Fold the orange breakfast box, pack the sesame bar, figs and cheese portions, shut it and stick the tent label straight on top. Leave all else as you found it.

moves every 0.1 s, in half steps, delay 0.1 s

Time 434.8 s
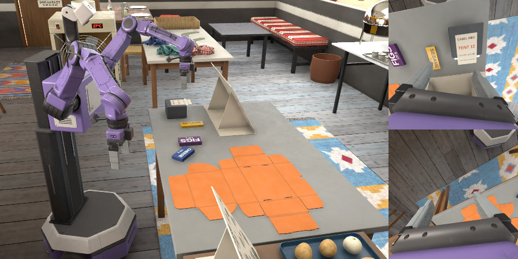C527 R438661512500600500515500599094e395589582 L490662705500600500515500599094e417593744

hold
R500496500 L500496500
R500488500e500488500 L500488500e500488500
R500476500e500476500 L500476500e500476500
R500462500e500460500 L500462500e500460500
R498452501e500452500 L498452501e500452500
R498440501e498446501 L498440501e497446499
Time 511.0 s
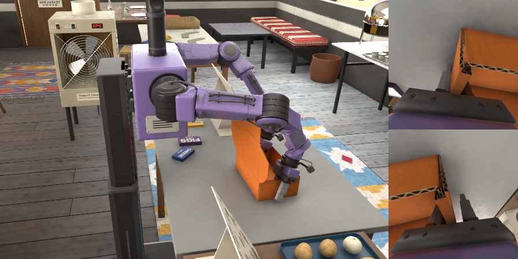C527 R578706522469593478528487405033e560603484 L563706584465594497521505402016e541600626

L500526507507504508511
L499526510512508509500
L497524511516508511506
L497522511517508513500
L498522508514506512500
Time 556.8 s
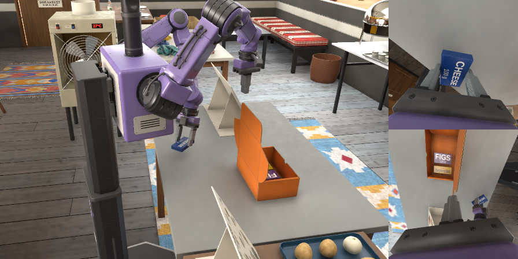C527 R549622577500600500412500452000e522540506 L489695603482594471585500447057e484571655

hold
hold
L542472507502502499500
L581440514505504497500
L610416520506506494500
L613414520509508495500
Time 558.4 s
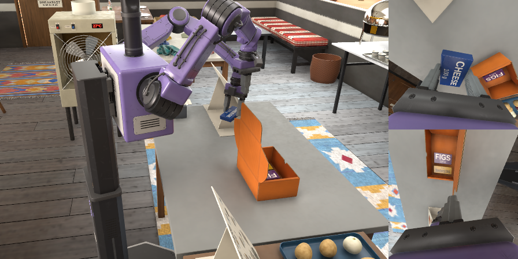C527 R550622577500600500412501452000e522540506 L549664623488598485578500437057e489572649

hold
L504504502
hold
hold
hold
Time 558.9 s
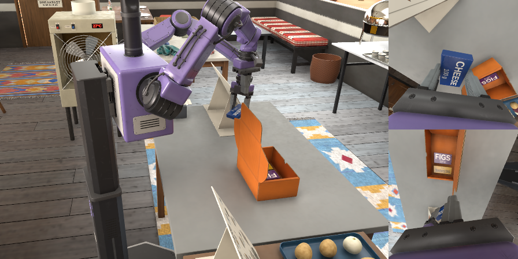C527 R549622577500600500412501452000e522540506 L551664624489598486577500437057e489572649

hold
B500500497
B501500489
B503500476
R504502500 L508502498 B505500463
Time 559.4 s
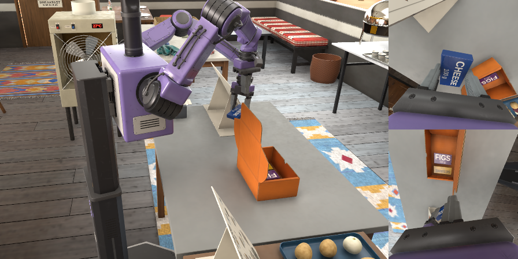C527 R550622575500600500412500453000e521540504 L553664623489598486576500435057e493572647

R508504498 B507500451
B508500441
B509500432
B510500426
B511499421
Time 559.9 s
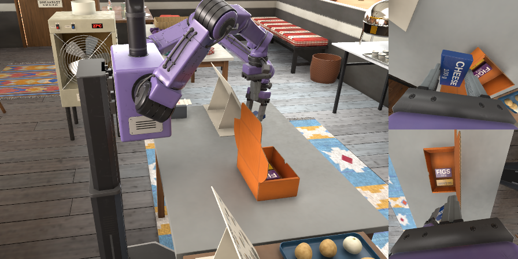C527 R557623554500600500404500472000e514540489 L570664600486598489562500422057e517572635

L506502499 B511499418
R503502498 B511499418
L505502497 B510500421
B510500425
B509500430
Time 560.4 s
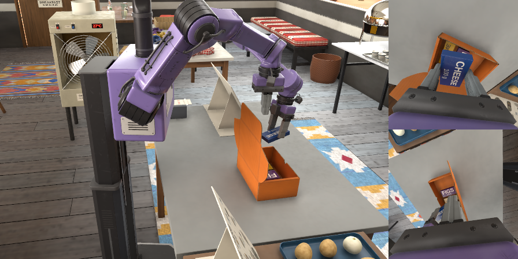C527 R560623521500600500400500500000e500540472 L585664562484598493538500407057e544572611

B508500438
R503502505 B508500444
B507500456
L506504499 B505500471
R505502501 L505504501 B502500486
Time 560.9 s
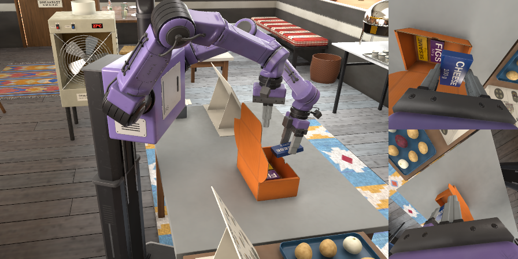C527 R556623501500600500402500519000e489540464 L588664536483598497519500402057e556572594

R503500505 L505502504
hold
L504500502
hold
hold
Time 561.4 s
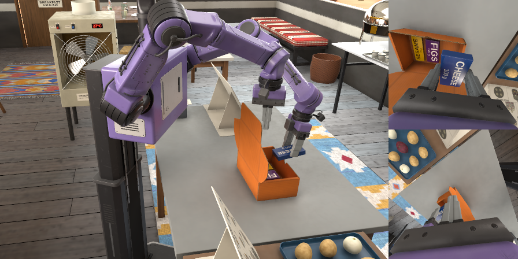C527 R555622500501600500402501520000e489540464 L588664535483598497518500402057e557572593

hold
hold
hold
R503504501 L480542510500498500500
L459582518500496500500
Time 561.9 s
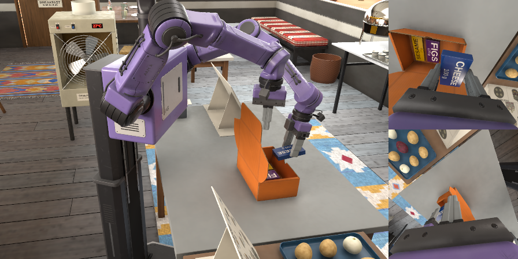C527 R555622500500600500402500520000e489540464 L588664535483598497518500402057e557572594

L445616521
R504502500 L454622514
L471622506500498500500
L489618502
L502604499
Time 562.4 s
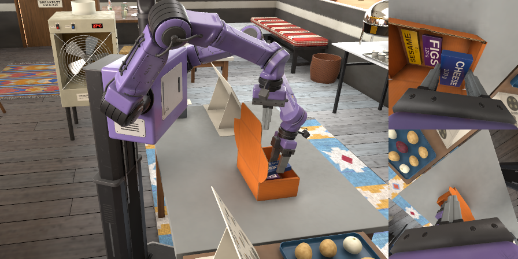C527 R555623500500600500402500520000e489540464 L578689538483598497520500402057e560582591

L505586497
L505562497
L505542497
L505532497
L505526497
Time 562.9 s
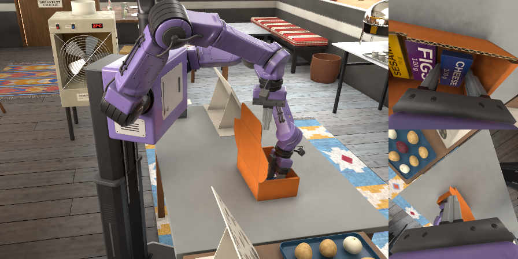C527 R556623500500600500402500520000e489540464 L578704538483598496520500402057e561592588

L503520498
L503518498502500499510
L502514499502500499505
hold
L505504497
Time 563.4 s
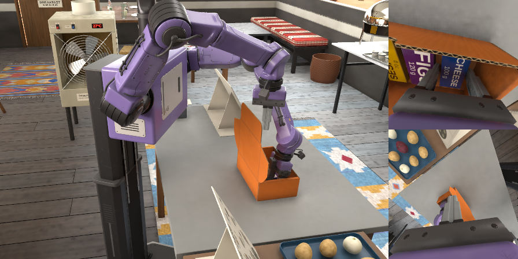C527 R556623499500600500402500520000e489540464 L578707538482598497520500402063e561594588

hold
hold
hold
L505464497
L505422497
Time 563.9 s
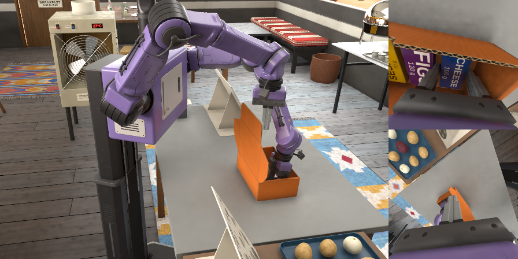C527 R556623499500600500402500520000e489540464 L578706538483598497520500402063e561593588

L505390497
L502386499
L502386499
L503396498
L503430498
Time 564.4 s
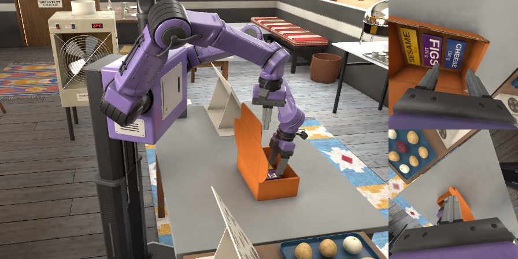C527 R555623500500600500402500520000e489540464 L578681538484599496521500402063e558574594

L503468498
L503494498
hold
hold
B500500501
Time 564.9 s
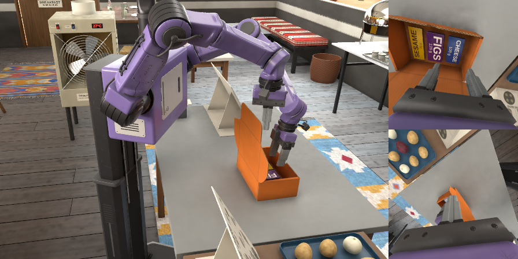C527 R556623499500600500402500520000e489540464 L578676538483598497520500402063e557572595

B499500508
B498500522
B496500538
B494500553
R504500507 L505502504 B492500564
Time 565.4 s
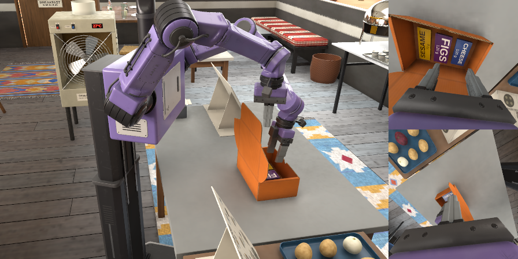C527 R558623509500600500401500511000e495540468 L577676550483598495529500404063e550572604

B492499572
B492500575
L504504500 B492500574
R507504500 B492500571
B493500564
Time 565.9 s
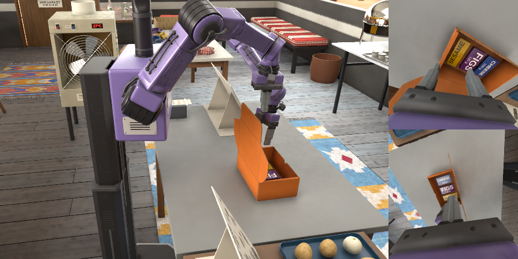C527 R560623539500600500401500485000e510540482 L568676583485598491553500415063e529572628

R503502501 B494500553
L503502498 B495500538
B497500522
R507504496 L506502494
R507504496 L509504495
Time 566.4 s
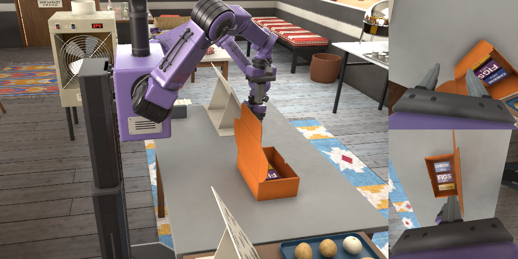C527 R559622552501600500404501473000e516540490 L561676597487598489563500422063e516572637

hold
hold
hold
hold
L504502500
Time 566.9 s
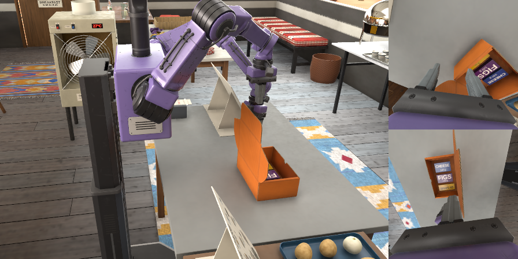C527 R559623552500600500404500474000e516540489 L561676596486598489563500422063e517572637

hold
hold
hold
hold
R491520466500508500500 L496482512485470507460
R481536437498514501500 L487460522471440510460
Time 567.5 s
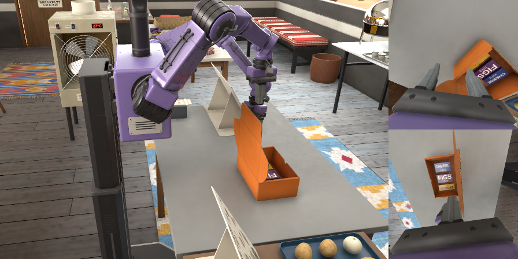C527 R559623551500600500404500474000e516540489 L561676596486598489563500422063e516571638

R480546440 L475450529460418515460
R487540471500506500500 L463456525458416516470
R497532495500502500500 L452468525458414516500
R507524503 L446478523458414516500
R532516506 L442484524457414517500
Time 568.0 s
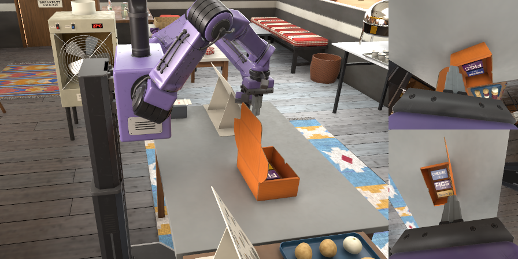C527 R555631542500600500402500480000e514539484 L553666602495589454596493475000e499568660

R554516512 L445486521460420515500
R571522513 L464492515471446510500
R575530515 L488498507485474507500
R567542513
R556556511
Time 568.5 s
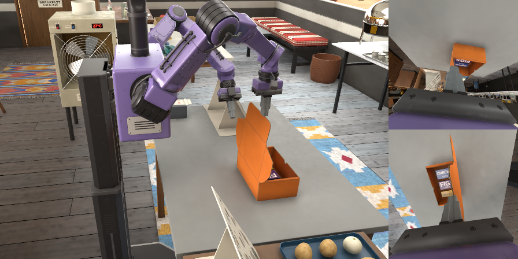C527 R567632545501600500402501480000e522545489 L543663605513576437598499520000e483571672

R542570507 L507506500
R532580506
R526578505
R518578503
R505572501
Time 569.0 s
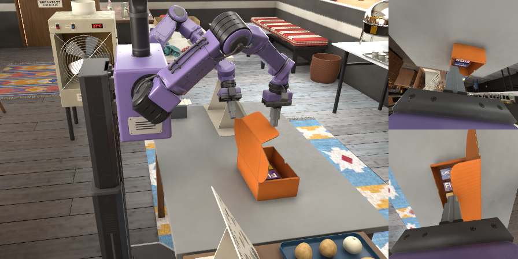C527 R574646546500600500402500480000e530553494 L544663605513576437598500520000e483571672

R492566498
R481560495
R476552496
R484536496
R495516499
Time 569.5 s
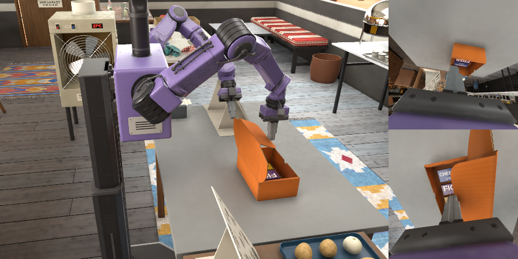C527 R571659546500600500402500480000e532555496 L544663605513576437598500520000e483571672

R511490503
R524468504e482476483
R526450505
R519446505
R511462503
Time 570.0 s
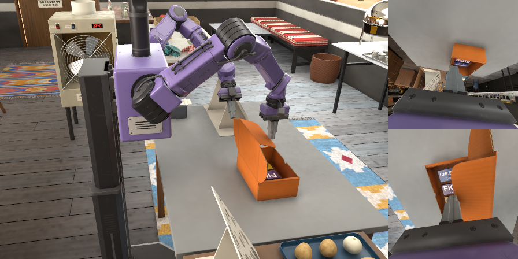C527 R574653546500600500402500480000e531554494 L544663605513576437598500520000e483571672

R507482503
hold
hold
hold
hold
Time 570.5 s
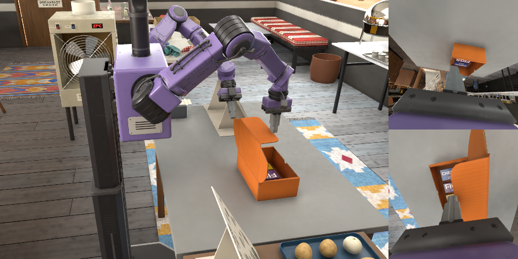C527 R574649546500600500402500480000e530553494 L544663605513576437598500520000e483571672

hold
R502504503
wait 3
R519466477514500503500
R530432449525500506500
R534424417535500507500
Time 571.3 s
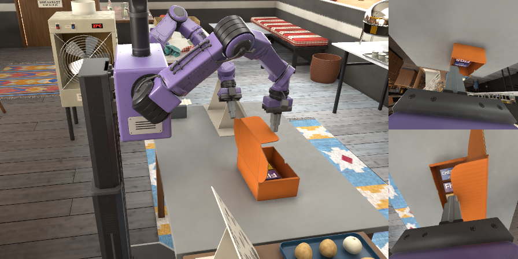C527 R576644543499600506402500480000e529552486 L544663606513576437598500520000e483571672

R524450397537500508500
R510488382537500508500
R502512375537500508500
R489538378536500509500
R483554387536500509500
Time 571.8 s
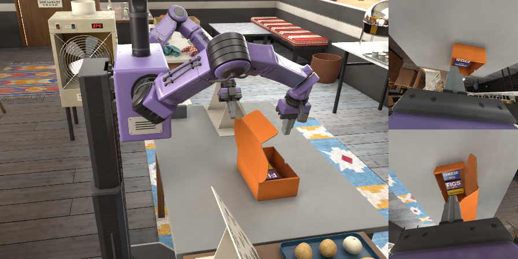C527 R578639517494594535402501480000e522559453 L544663605513576437598500520000e483571672

R469578402536500509500e431590367
R463596415536500509500e427602380
R455610426536500509500
R460608433533500508500
R472576454522500505500
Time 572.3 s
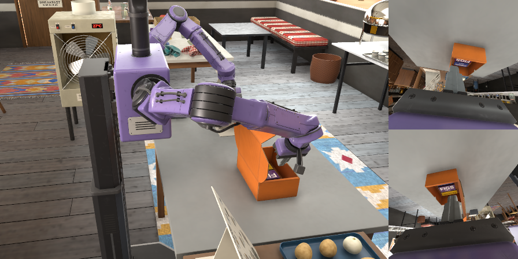C527 R569659498488580559402500480000e512581431 L544663605513576437598500520000e483571672

R488540477
hold
hold
R509504499
hold
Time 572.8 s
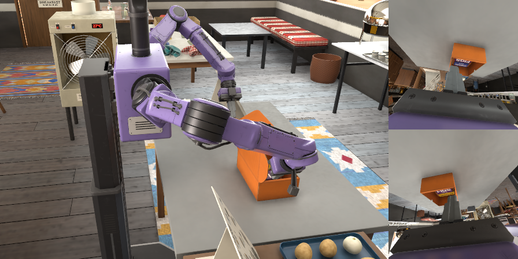C527 R566664495487577563402500480000e510585429 L544663605513576437598500520000e483571672

hold
hold
hold
hold
hold
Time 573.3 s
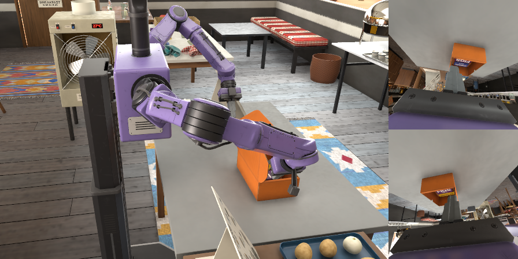C527 R566664495487577563402500480000e510585429 L544663605513576437598500520000e483571672

hold
R507504496
hold
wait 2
R498506513 L502504485
R492506526 L500504469
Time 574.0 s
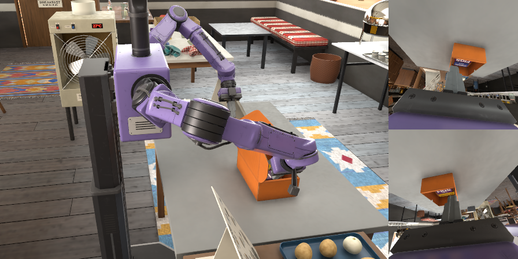C527 R566663495487577563402500480000e510585429 L544663605513576437598500520000e484571672

R489504532 L499504463
R494504525 L500504469
R498504520 L501504478
R503504517 L507504484
R513504513 L518504491
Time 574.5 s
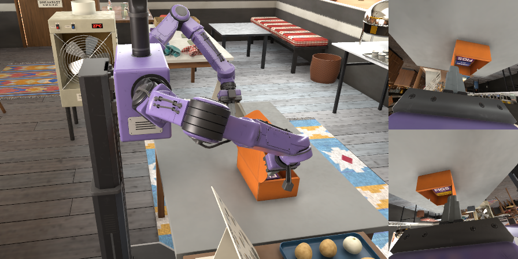C527 R563663501488577563402500480000e510584429 L543663598513577437598500520000e487569670

R526504512 L530504496
R544504522 L548504494
R556504534 L564504489
R560504548 L574504479
R556506557 L574504467
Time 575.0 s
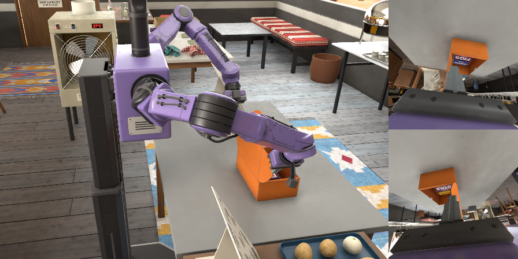C527 R570663505487577563402500480000e519582436 L551663597512577437598500520000e493571666

R545506562 L565506456
R533508562 L553508449
R520506560 L541506445
R509504550 L529504452
R506502513 L509504488
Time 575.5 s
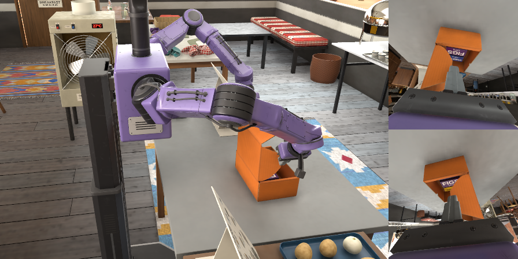C527 R577664519487577563402500480000e528581445 L563663587512577437598500519000e504573658

R502502468 L490504530
R502504426 L471504569
R501504408 L465502585
R501504429 L476502564
L489504532
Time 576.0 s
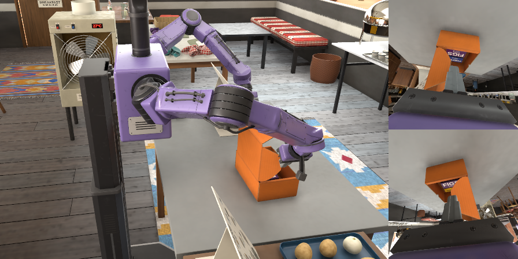C527 R576663508488577563402500481000e522582439 L558663597513576437598500520000e495573666

R507506489
hold
hold
hold
hold
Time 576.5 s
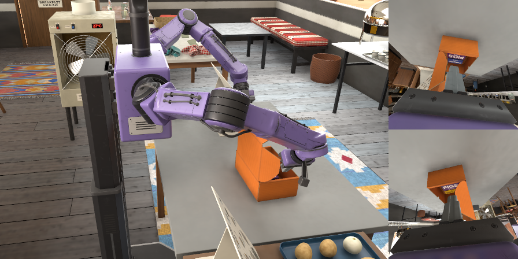C527 R576664506487577563402500480000e522582439 L557663599513576437598500520000e495573666

hold
hold
L507504503
R508504498
hold
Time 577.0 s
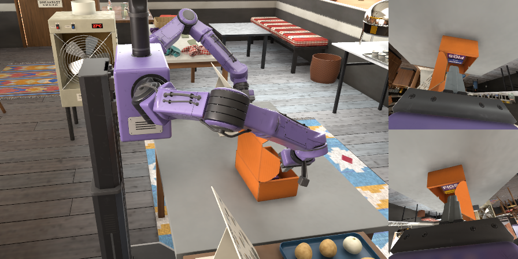C527 R576663506487577563402500480000e522582439 L557663599513576437598500520000e495573666

R506504499 L504504502
hold
hold
R474504483500494500530 L480504498500496500530
R444504473500490500540 L457504495500494500500
R431504483500492500540 L438504493500494500500
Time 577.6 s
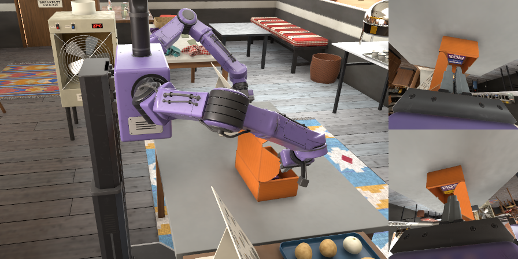C527 R572664504486577562403500478028e519582436 L554664599514576437598500521030e492572667

R442502509500496500534 L435502490500494500532
R466504540 L448502480
R486506562e490494495 L467504469
R498506574 L494506452
R502504576 L514506438
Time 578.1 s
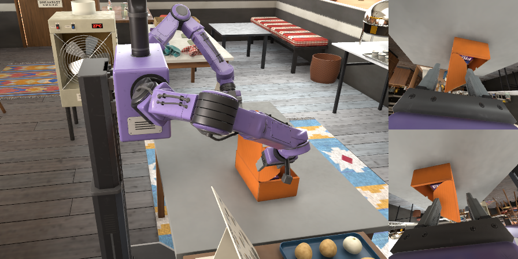C527 R563664512485577562403500476062e517582435 L543663593516576437597500524062e489568668

R499502568 L526504431
R495504561 L527502430
R491504555 L523504434
R492504549500498500460 L519504439
R496502533500498500460 L519504446
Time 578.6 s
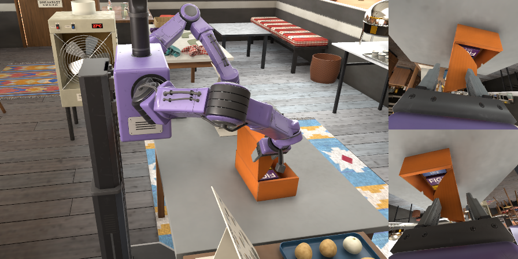C527 R561663526485577562403500476048e523579441 L548664578515577438597500524062e500567658

R500504516501500502460 L518502452
R502504503501500502478 L513502467
hold
R504504500500500500500
L503504501500500500460
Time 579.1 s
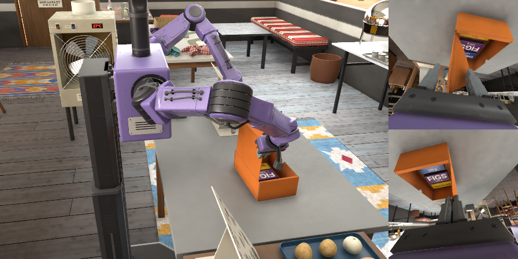C527 R560663527484577562403500475007e524579442 L549663572515577438597500524062e504567654

L503504501500500500460
L502504499500500500460
L504504500500500500477
hold
hold
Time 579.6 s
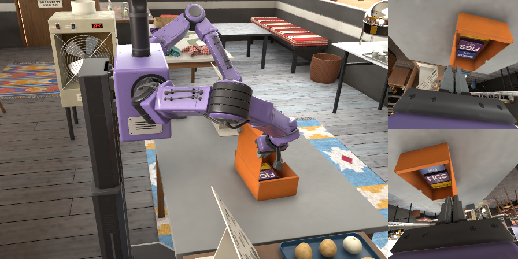C527 R561663527485577562403500476007e524579442 L549664572516577438597500525008e504567654

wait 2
R504504500500498500540
R504504500500498500540
R505504501500500500520
hold
R505504497500500500508 L503504498500500500540
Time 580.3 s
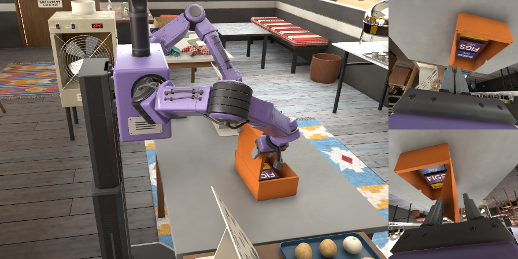C527 R561663527485577562403500476048e524579442 L549664572516577438597500525008e504567654

R509504480
R514504461 L503504501500502500540
R520506441 L500502519
R524506427 L495502538
R526504416 L490502560
